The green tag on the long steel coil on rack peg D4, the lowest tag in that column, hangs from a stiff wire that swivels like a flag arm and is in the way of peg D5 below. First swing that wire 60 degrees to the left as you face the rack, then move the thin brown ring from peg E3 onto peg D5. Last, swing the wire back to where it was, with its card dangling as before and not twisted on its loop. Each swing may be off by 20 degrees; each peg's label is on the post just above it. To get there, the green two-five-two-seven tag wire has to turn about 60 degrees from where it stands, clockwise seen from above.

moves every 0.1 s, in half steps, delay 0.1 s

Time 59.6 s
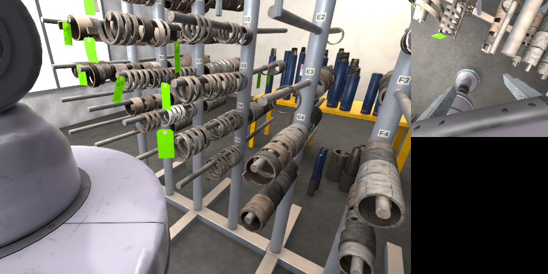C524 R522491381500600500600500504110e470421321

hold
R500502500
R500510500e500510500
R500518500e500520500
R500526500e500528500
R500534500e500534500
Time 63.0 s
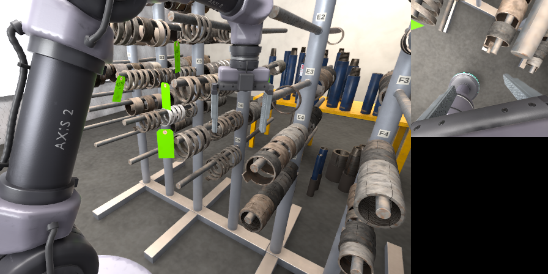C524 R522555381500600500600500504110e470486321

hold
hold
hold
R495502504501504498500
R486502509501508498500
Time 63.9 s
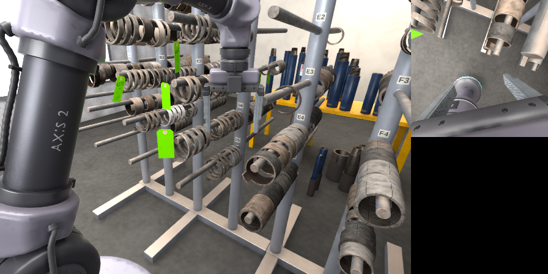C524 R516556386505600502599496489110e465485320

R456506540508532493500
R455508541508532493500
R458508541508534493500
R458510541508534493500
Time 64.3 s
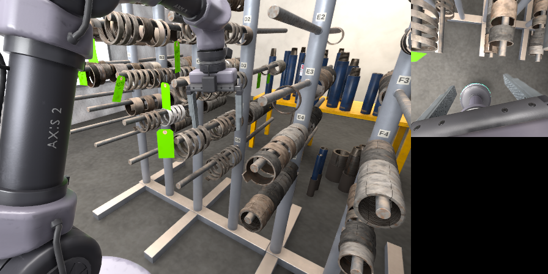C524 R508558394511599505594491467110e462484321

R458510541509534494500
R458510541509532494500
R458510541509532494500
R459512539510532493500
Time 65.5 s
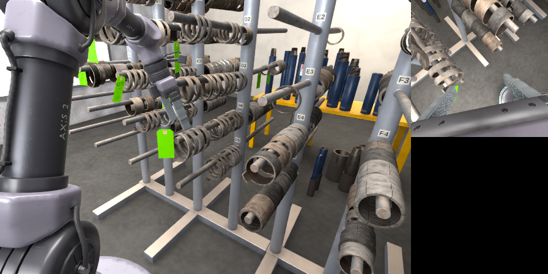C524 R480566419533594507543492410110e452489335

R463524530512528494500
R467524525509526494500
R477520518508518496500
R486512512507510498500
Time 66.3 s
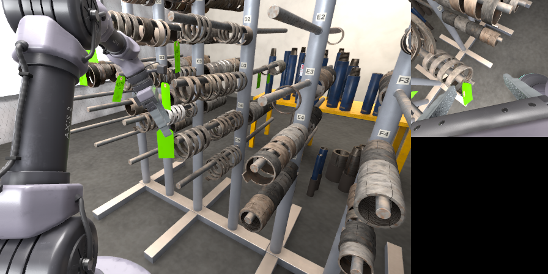C524 R470572427542591507517500401110e446494344

R500502500
R502512504500498500500
R505524506500496500500
R512538507
R518546506
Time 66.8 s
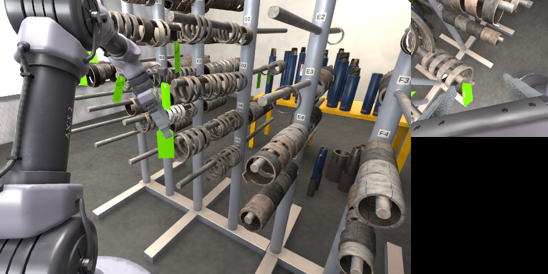C524 R470575427542591508518500402110e446494345

R521548505
R516542505
R501530506500504500500
R487518511497508500500
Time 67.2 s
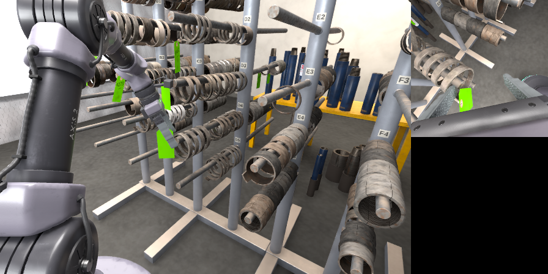C524 R474585428542591508518501402110e447497349

R476504512500510500500
R475498511500514500500
R477498515500516500500
R479502519500518500500
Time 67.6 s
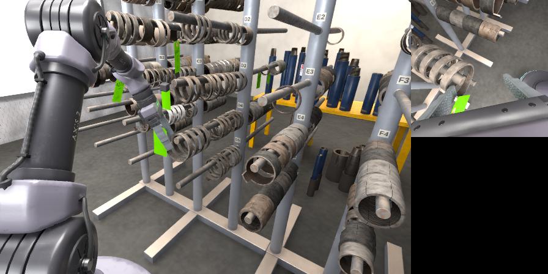C524 R469586431542591504509500400110e445501354

R484502515500514500500
R491500513500510500500
hold
R499500502
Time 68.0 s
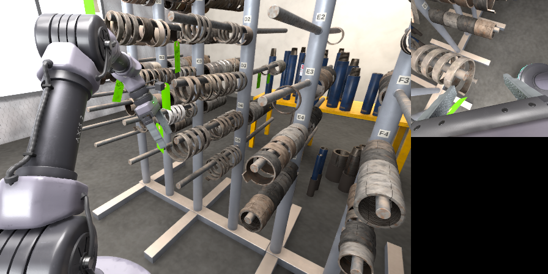C524 R466586434542591500499500400110e444505357

hold
hold
hold
hold
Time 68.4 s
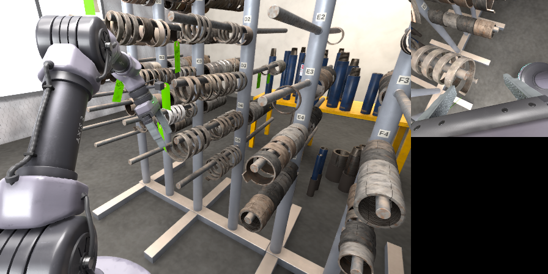C524 R466586434542591499499500400110e444505358

hold
R498488499
R497472498
R487452498
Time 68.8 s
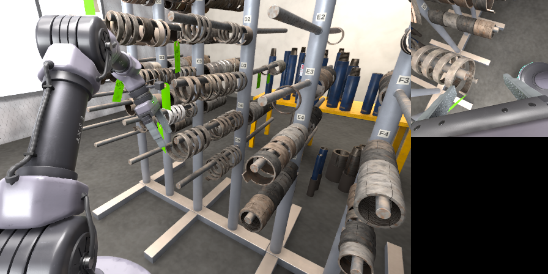C524 R466585434542591500499500400110e444505357

R481438496498500499500
R493434485496494495500
R517438473493486490460
R541446461487478483460
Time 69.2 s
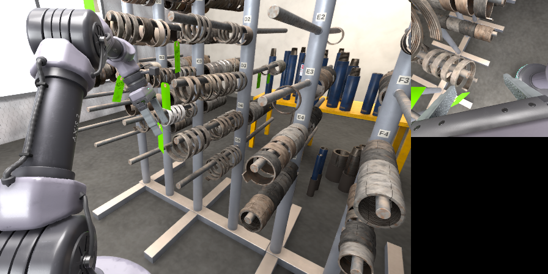C524 R464571432545589500503499400110e443500352

R557458455484474481460
R565470455483474480460
R568480458481474479460
R568490465481474479466
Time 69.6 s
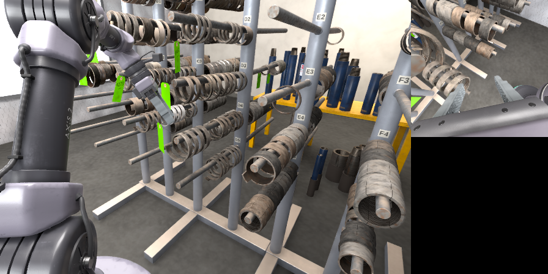C524 R477563423556583500521486403070e445494343

R569498473481476479500
R571500477479476477500
R572500483479476477500
R574500487479476477500
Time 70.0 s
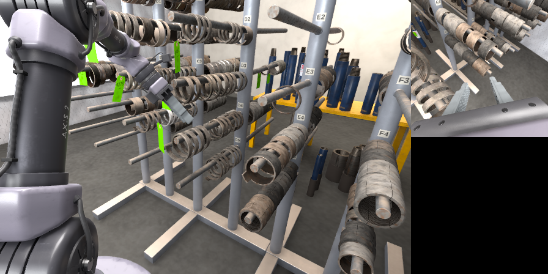C524 R490562418567574501533471410038e447492340

R577502492479476477500
R580500496478474479500
R582498500478474479500
R582498506478476479500
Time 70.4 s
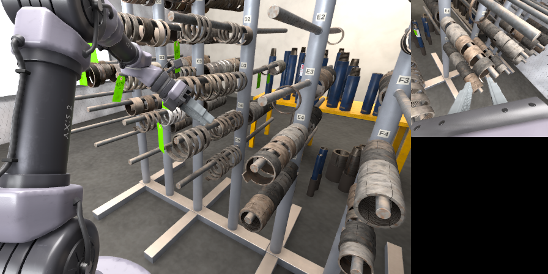C524 R506562416577563503543452424036e451491339

R581500512478476479500
R583500516479476477500
R583498518479476477500
R584498524478476479500
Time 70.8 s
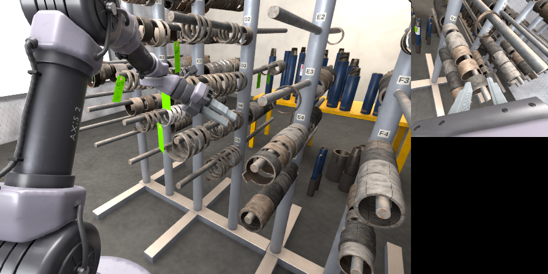C524 R526561419586550509546432443036e457493342

R584498527478476479500
R583498528478476479500
R582500530478476479500
R578498529480476480500
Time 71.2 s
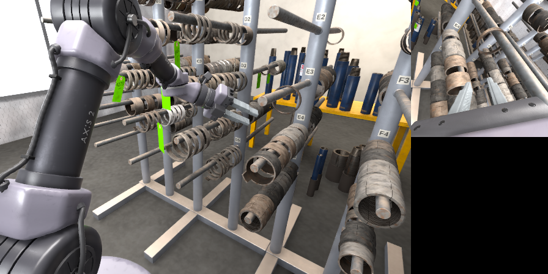C524 R544561425590539517543417464036e464497346

R568500525483480483500
R550500517488484486500
R531500512491490491500
R515502506496494495500
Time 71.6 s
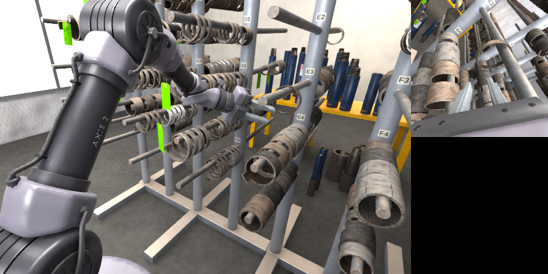C524 R557560429592532524537409479036e469500348

hold
hold
hold
R509500509
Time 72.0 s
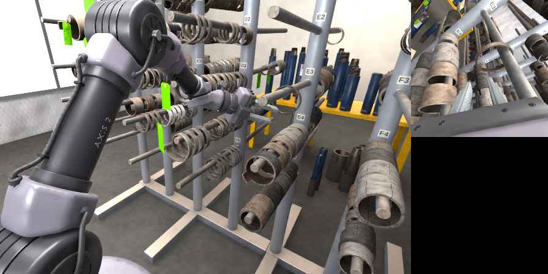C524 R558561430592530526536409480036e470500348

R519502519
R530504530
R536504539
R538504543
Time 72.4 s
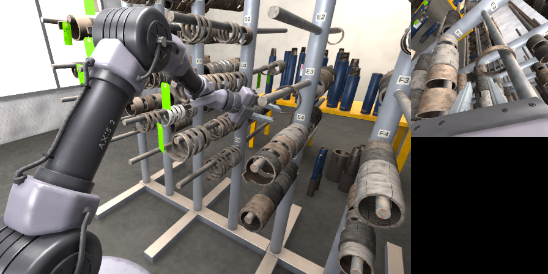C524 R562561434592530526536409480036e472503351

R538502543
R532502534
R522502524
hold
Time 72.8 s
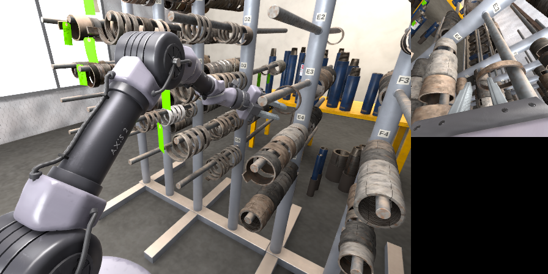C524 R571562443592531525536409480036e477513358

R502500504
hold
R500500500500500500464
hold
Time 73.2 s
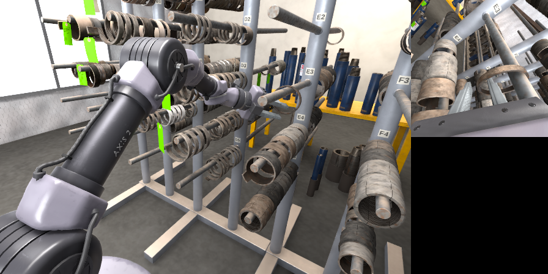C524 R571562444592530526536409480036e478513358

hold
hold
hold
hold
hold
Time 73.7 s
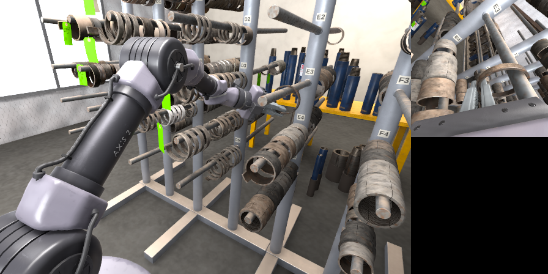C524 R571561444592530526536409480009e477513358

hold
R498490496
R492478487
R480472470
R465474452500502500500
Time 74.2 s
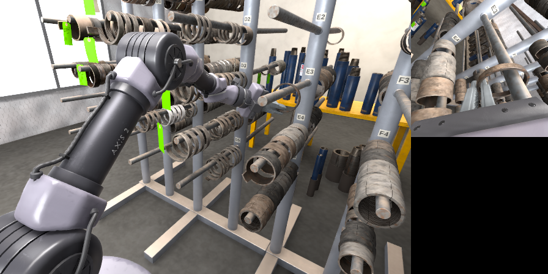C524 R569558440592530526536409480009e476509355

R449480433502506501500
R438486418502510501500
R434488410502514501500
R433490409503514500500
